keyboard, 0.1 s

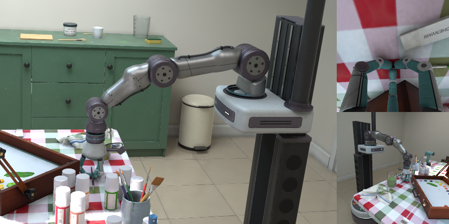R -176 744 1546, -1 100 0, -37 0 -93, 7, tips 0 -9 111, 9 5 111, -9 5 111. Camera 1483, 3 31 95, 100 -8 0

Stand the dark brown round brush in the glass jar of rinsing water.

> x5 thumb 0 1 0 index -2 -2 0
